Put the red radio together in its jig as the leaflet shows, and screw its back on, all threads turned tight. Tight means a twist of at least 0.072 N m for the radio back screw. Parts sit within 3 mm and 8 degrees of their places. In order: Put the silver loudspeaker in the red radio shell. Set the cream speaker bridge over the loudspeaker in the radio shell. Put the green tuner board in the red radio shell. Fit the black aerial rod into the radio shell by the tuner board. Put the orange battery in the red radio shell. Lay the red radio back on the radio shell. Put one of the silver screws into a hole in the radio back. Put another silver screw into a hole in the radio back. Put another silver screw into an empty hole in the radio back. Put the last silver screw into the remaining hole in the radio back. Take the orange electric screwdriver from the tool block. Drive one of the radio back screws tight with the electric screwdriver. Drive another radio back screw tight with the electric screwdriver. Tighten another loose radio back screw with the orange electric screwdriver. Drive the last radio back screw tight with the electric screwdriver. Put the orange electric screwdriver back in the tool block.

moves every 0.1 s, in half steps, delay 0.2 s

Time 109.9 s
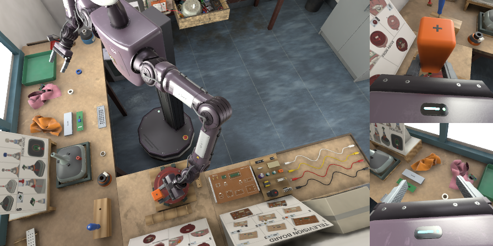C565 R298737461446557439425500566110e350627527 L457764280428557461452500588042e519656339

hold
hold
hold
L502516502
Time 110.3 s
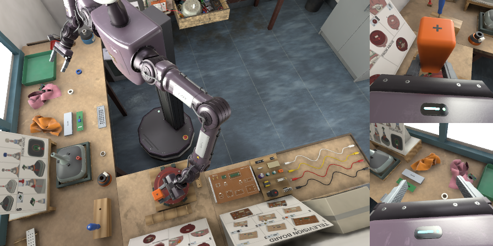C565 R298737462446557438425500566110e350628527 L457764280427556460452500588042e518657339

hold
hold
L500516502
hold
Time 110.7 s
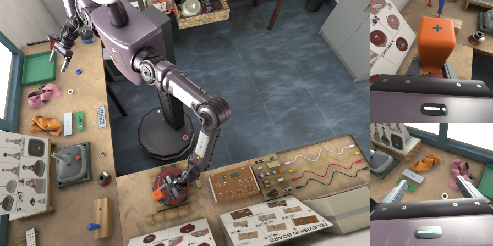C565 R298737462446557438425500566110e350628527 L457765280427556460452500588042e518657339

L502516502
hold
L502516502
hold
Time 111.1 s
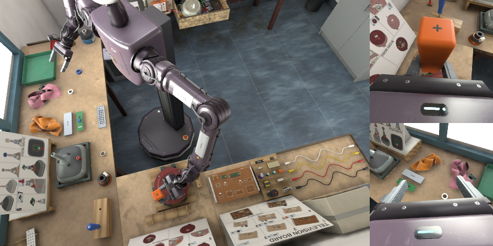C565 R298737462446557438425500566110e350628527 L457765280428556460452500588042e518658339

L500516502
hold
hold
L502516502
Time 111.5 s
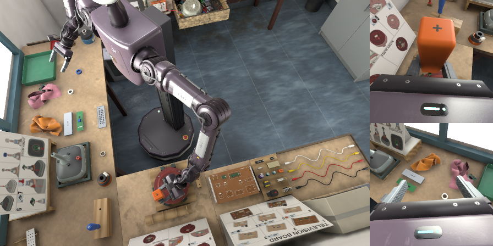C565 R298737462446557438425500566110e350628527 L457765280428556460452500588042e518658338

hold
hold
hold
hold
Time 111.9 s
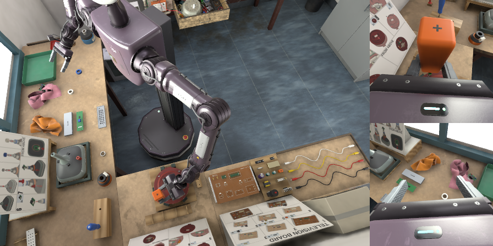C565 R298737462446557438425500566110e350628527 L457765280427556460452500588042e518658338

hold
hold
L500514502
hold
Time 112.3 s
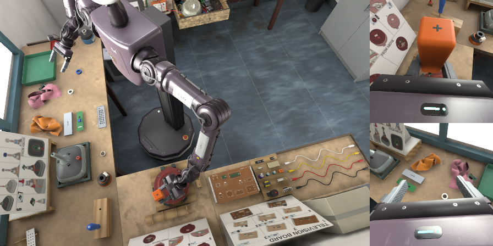C565 R298737462446557439425500566110e350628527 L457765280428556460451500587042e518658338

hold
hold
hold
L499510504498500498500
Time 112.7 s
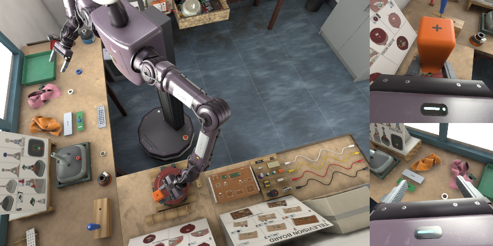C565 R298737462446557439425500566110e350628527 L457765279428556459450499586042e518658338

L499508504498496498500
L500504502500494498500
L500502500500492500500
L500496500500492500500
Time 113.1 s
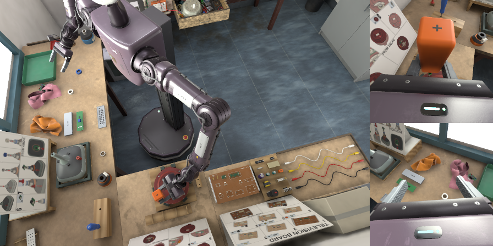C565 R298737462446557439425500566110e350628527 L457765280429557458449500586042e518657339

L502486500
L502466500500498502500
L505448505
L530444514500502500500
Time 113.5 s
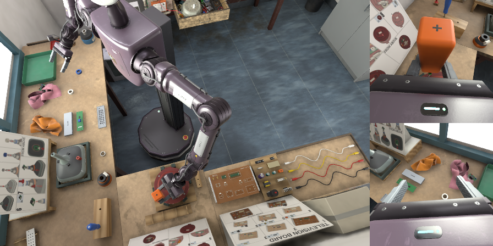C565 R298737461446557439425500566110e350628527 L457765279432557455445500583042e519656339

L559448523500506500500
L584462532500508500500
L595478534500508502500e508474522
L598490533500508502500
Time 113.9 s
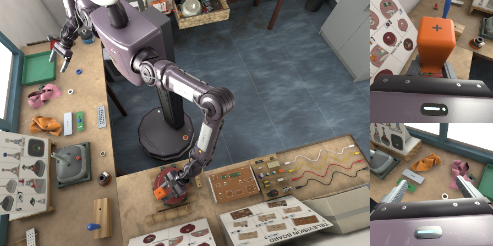C565 R298737462446557439425500566110e350627527 L463754281431557456446500584042e521646344

L588500531498508502500
L557524521
L519542510500502500500
L500530502
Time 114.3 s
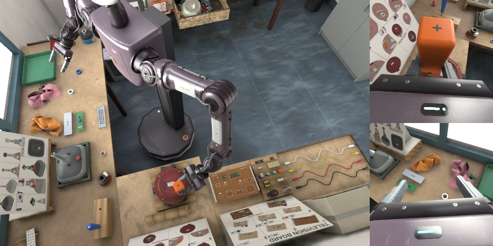C565 R299737462446557439425500566110e351627527 L484751289428557460451500587042e522643347

hold
L500498502
hold
hold
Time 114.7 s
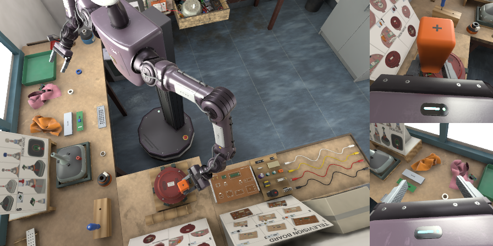C565 R299737461446557439425500566110e350627527 L486758289428557461452500588042e522649344

hold
L500510492
L497524483
L496528487
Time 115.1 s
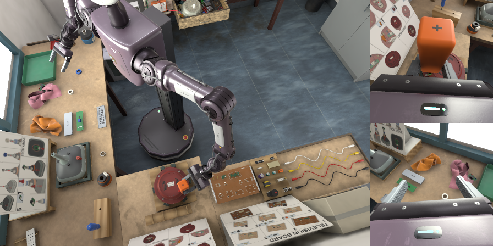C565 R299737462446557439425500566110e350627527 L486758289428557461452500588042e522649344

L499526496
L500522502
L501518504
L499516504
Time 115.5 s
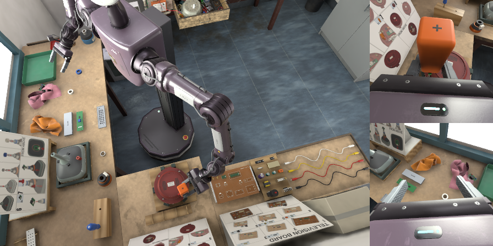C565 R299737461446557439425500566110e350628527 L486764286428557461452500588042e520655341

L500516502
hold
hold
L500518500
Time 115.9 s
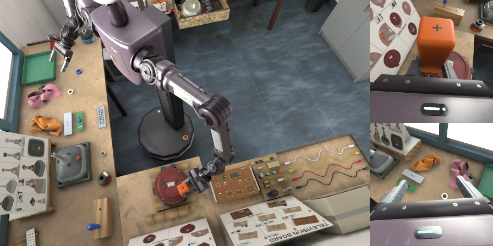C565 R298738463446557438425500566110e350628527 L486764287427556460452501588042e520657340

hold
hold
hold
hold
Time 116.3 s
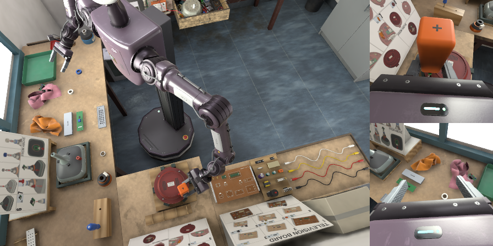C565 R298737462446557438425500566110e350628527 L486765287427556460452500588042e520658340

hold
hold
hold
L500516502
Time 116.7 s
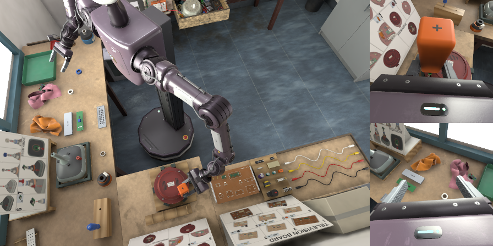C565 R298737462446557438425500566110e350628527 L486765286427556460452500588042e520658340

hold
L500516502
hold
L500516500
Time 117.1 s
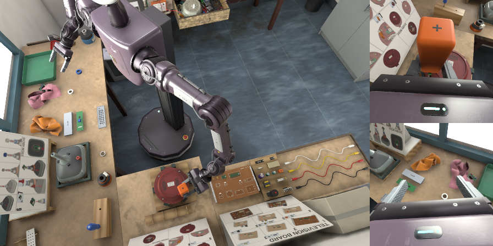C565 R298737462446557438425500566110e350628527 L486765287427556460452500588042e520658340

hold
hold
L500516502
hold
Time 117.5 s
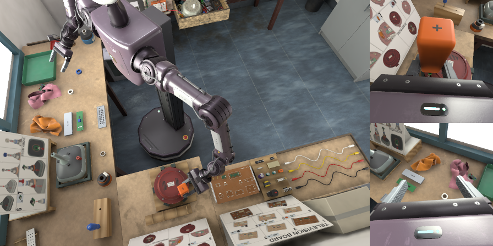C565 R298737462446557438425500566110e350628527 L486765286427556460452500588042e520658340

hold
hold
hold
hold
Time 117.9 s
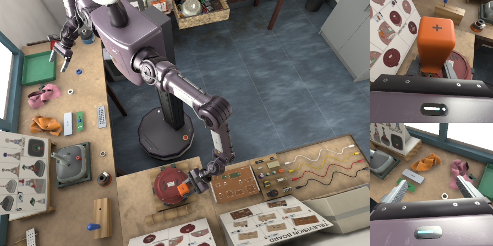C565 R298737462446557438425500566110e350628527 L486765286428556460451500587042e520658340

hold
hold
hold
L500512502500500498500
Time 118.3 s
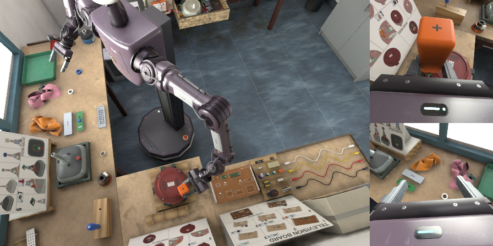C565 R298737462446557439425500566110e350628527 L486765286428556459450499587042e520658340

L500508502500496498500
L500506502500494498500
L500502502500492498500
L500496502500492500500
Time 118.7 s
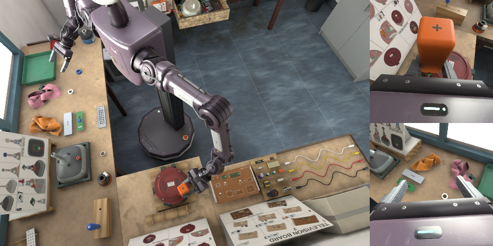C565 R298737462446557439425500566110e350628527 L486765286429556458449500586042e520657340

L502488500500494500500
L502472502
L500458508
L496448530500502500500
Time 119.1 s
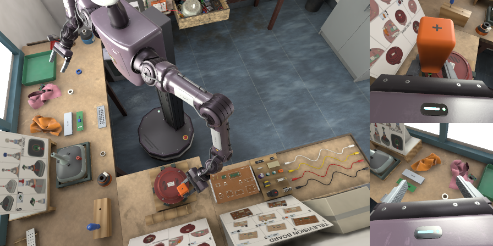C565 R299737461446557439425500566110e351628527 L486764286432557454444500583042e520655341

L492444553500506502500
L489458579500508502500
L488474595500508500500e502464521
L487486599500508500500
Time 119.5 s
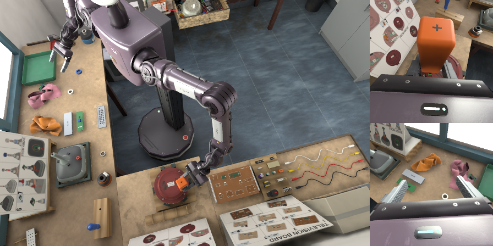C565 R299737462446557439425500566110e351627527 L485754294431557456446500584042e522644346

L487498591500508502500
L491522557500506502500
L496538522
L502530502
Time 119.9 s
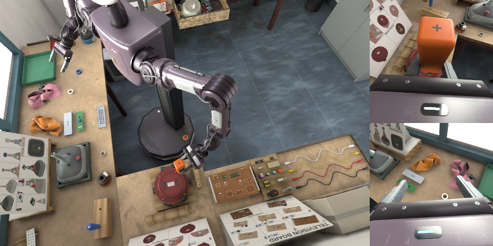C565 R298737462446557439425500566110e350628527 L482752314428557460451500587042e521638349

hold
hold
hold
hold
